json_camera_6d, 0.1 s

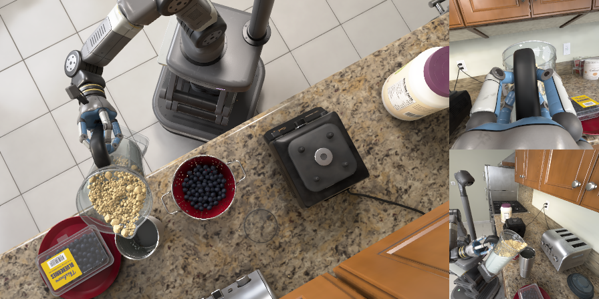R -247 4 870, 34 85 -41, -48 53 70, 0, tips 0 -8 118, 7 0 117, 0 5 117, -4 0 117. Camera 1149, 2 -11 -99
{"arm": {"position": [-0.247, 0.004, 0.870], "rotation": [-0.811, 0.041, -0.584, -0.479, 0.528, 0.701], "gripper": 0.000, "thumb": [0.000, -0.008, 0.118], "index": [0.007, 0.000, 0.117], "middle": [0.000, 0.005, 0.117], "ring": [-0.004, 0.000, 0.117]}}

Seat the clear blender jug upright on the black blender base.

{"arm": {"position": [-0.246, 0.003, 0.865], "rotation": [-0.812, 0.027, -0.582, -0.477, 0.544, 0.690], "gripper": 0.000, "thumb": [0.000, 0.014, 0.100], "index": [-0.024, 0.000, 0.088], "middle": [0.000, -0.024, 0.088], "ring": [0.023, 0.000, 0.088]}}
